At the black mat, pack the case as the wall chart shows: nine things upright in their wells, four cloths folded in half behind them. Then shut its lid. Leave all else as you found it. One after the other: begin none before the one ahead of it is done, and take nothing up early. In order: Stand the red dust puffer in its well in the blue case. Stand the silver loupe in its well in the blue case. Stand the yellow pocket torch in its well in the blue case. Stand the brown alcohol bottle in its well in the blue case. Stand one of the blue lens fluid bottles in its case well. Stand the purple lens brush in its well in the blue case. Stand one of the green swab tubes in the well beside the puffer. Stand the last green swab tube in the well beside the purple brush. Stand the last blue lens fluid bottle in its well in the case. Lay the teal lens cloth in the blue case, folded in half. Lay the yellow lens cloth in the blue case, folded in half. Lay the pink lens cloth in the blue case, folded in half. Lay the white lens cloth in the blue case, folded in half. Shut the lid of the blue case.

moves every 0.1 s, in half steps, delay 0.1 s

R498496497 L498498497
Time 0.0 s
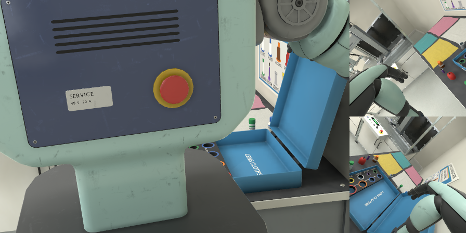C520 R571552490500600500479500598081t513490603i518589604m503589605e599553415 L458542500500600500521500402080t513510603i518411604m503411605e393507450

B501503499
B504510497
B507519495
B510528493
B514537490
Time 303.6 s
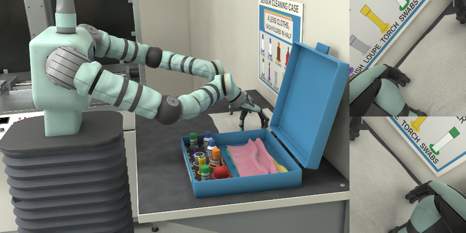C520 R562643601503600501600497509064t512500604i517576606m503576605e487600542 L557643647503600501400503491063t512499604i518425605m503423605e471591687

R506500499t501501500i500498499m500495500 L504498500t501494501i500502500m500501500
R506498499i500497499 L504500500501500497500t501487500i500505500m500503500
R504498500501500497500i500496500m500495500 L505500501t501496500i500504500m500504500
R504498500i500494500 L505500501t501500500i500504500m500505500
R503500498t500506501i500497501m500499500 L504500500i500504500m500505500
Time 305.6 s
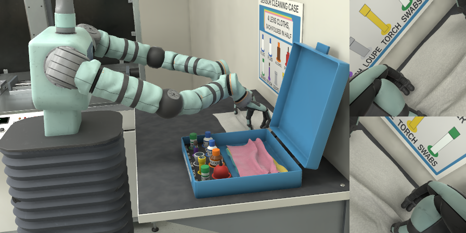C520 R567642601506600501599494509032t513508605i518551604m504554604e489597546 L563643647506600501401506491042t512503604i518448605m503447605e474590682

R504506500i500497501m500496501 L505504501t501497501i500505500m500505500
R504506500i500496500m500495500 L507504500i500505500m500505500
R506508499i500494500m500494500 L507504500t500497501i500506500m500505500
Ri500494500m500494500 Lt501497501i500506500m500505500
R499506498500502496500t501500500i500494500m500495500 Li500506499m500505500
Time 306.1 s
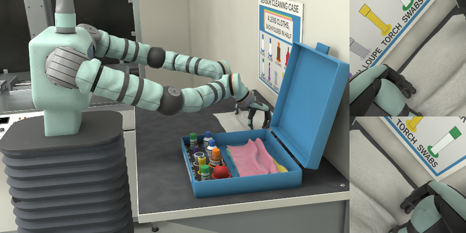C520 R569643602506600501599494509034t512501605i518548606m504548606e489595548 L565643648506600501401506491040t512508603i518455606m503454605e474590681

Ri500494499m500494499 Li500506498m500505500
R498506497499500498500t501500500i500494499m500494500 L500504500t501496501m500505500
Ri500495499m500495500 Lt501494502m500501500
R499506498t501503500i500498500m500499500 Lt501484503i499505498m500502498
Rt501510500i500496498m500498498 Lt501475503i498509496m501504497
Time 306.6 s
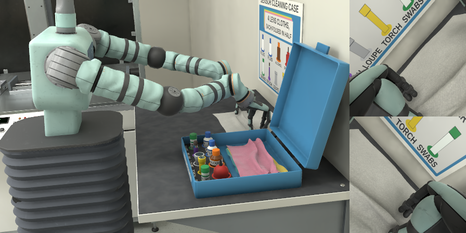C520 R569643601506600501599494509026t512501604i518540605m504540606e489595548 L565643648506600501401506491035t512509603i518462604m503459605e474590681

Rt501519499i499492496m500496497 Lt501471502i498511494m501505496
Rt502527497i498488494m501493496
Rt502527497i498489494m501492497 Lt502478500i499503498
Rt502523496 Lm500501500
Rt501517496i499496498
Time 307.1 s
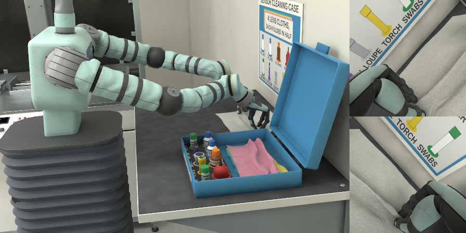C520 R569643601507600501599493509000t513518604i516529600m504533602e489595548 L564642647506600501401506491012t512494606i515473598m504464601e474590681

Rt501518496
Rt502518495 Lt503472494i500501500m500505500
Rt502518495
Rt502519495
Lt502484495i500503498
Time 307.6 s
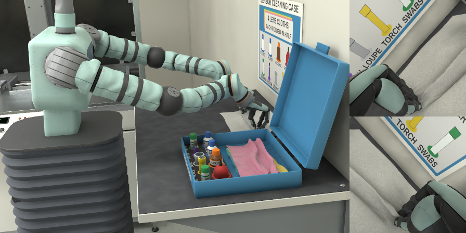C520 R569643602507600501599493509000t513520604i517531601m504532602e489595548 L565643647506600501401506491000t512480604i516471600m504468602e474590681

hold
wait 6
R501502497 L500500500
R501498497 L500498500
R499496498 L500496500
R497492499 L497490499
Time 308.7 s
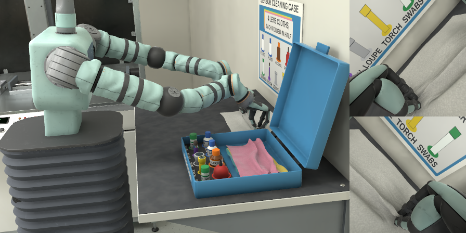C520 R569643601507600501599493509000t513520604i517531601m504532602e489595547 L565643648507600501401507491000t513480604i516471600m504469602e474590682

R495486499 L496486498
R493482500 L495482499
R493480500 L494480497
R495480499 L494480497
R495480499 L495482499
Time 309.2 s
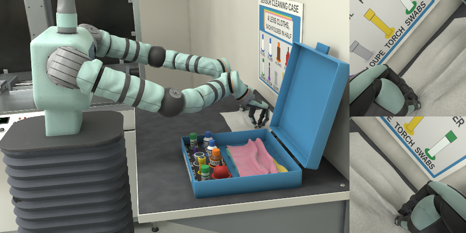C520 R569640602507600500599493509000t513521604i517532601m504533602e489596546 L565640647507600501401507491000t513479604i516471600m504469602e474589683

R496482500 L496484498
R496486500 L496484498
R495488499 L496486498
R495490499 L496490498
hold
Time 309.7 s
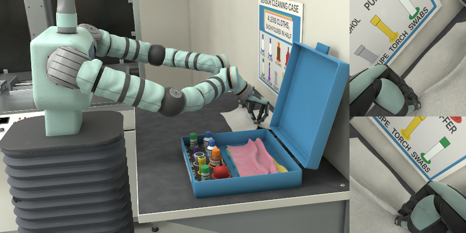C520 R568636602507600501599493509000t513521604i517532601m504533602e490595545 L564636647507600501401507491000t513479604i516471600m504469602e474588684

hold
hold
R497494499 L497494499
R497492499 L497492499
R497490499e504490500 L496490498
R496486498 L496486498e506488499
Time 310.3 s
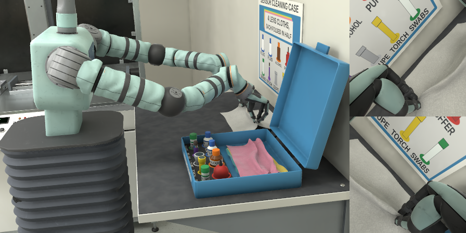C520 R568635602507600500599493509000t513521604i517532601m504533602e490595545 L564635647507600501401507491000t513479604i516471600m504469602e474587684

R496480498 L497480499
R499476498 L498476501
R497474499 L497472499
R497468499 L497468499
R496466498 L499466498
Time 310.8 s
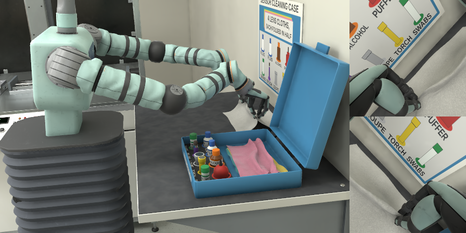C520 R568631602507600501599493509000t513521604i517532601m504533602e491593544 L564630647507600501401507491000t513479604i516471600m504469602e474584686

R496466498 L498466497
R497464499 L496464498
R497464499 L497462499
R497464499 L497462499
R496464498 L497464499
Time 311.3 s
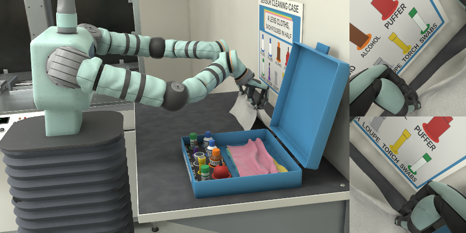C520 R568622602507600501599493509000t513521604i517532601m504533602e492590544 L564621647507600501401507491000t513479604i516471600m504469602e475580687

R495464496 L496464498
R496464493 L496464493
R494464490 L494466490
R491466489 L491466489
R489470485 L489468485501500502500
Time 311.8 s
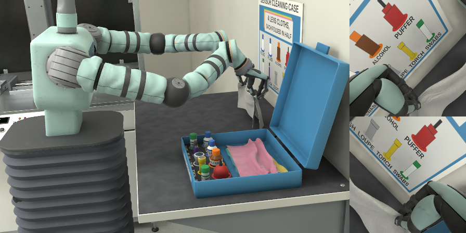C520 R568613601507600501599493509000t513521604i517532601m504533602e493587543 L564613646507600501401507491000t513479604i516471600m504469602e476576687

R489470481501500502500 L489470481
R487472478 L487474478499500503500
R486476476e504492479 L486476476
R487478473499500503500 L485476474
R485478474 L485478474
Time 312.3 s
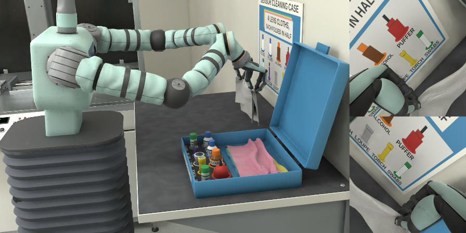C520 R565606596506600501599493509000t513521604i517532601m504533602e494586538 L561606641506600501401506491000t513479604i516471600m504469602e477573686

R486478476 L485478474499498503500
R486478476499498503500 L485478474
R486478476 L486478476
R487480478 L486480480
R489482481 L487482482
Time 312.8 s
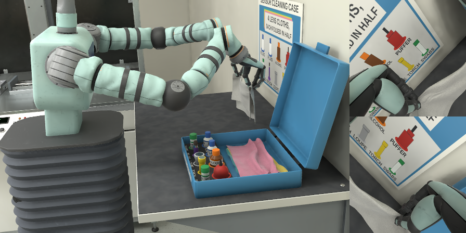C520 R562600589505600501599495510000t513521604i517532601m504533602e494586532 L557600634504600500401504490000t513479604i516471600m504469602e479570683

R489484485 L488484484499500503500
R490488487 L491488489
R494490490499500503500 L492490491
R496492493 L495490491
R495494496
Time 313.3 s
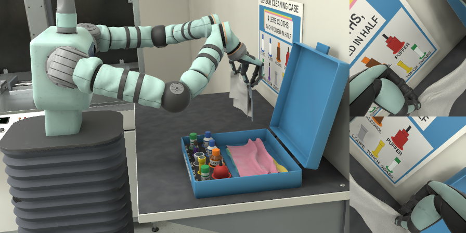C520 R560597585504600500599496510000t513521604i517532601m504533602e494586529 L555597630503600500401503490000t513479604i516471600m504469602e480568682

hold
L496496500
hold
hold
R497496499
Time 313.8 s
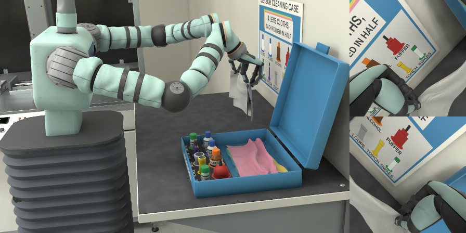C520 R559597585503600500599497510000t513521604i517532601m504533602e494586529 L555597630503600500401503490000t513479604i516471600m504469602e480568682

hold
hold
R497496502 L497498502
hold
hold
L497496499
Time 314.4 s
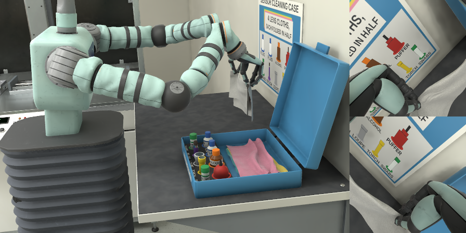C520 R559597585503600500599497510000t513521604i517532601m504533602e494586529 L555597630503600500401503490000t513479604i516471600m504469602e480568682

hold
B500497500
B499489500
B498478501
B498467501
B497457501
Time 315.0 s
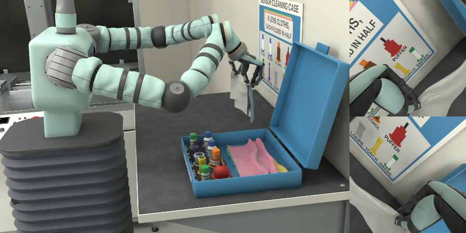C520 R559597580503600500599497510000t513521604i517532601m504533602e494586524 L555597625503600499401503490000t513479604i516471600m504469602e480568677

B497448501
B496442501
B496438501
B496436501
B496437501
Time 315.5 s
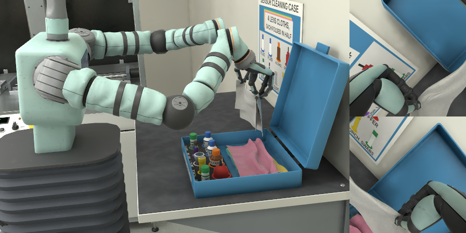C520 R561597548503600500599497511000t513521604i517532601m504533602e495586495 L556597593503600500401503490000t513479604i516471600m504469602e481568648

B496440501
B496445501
B497452501
B497462501
B498472501
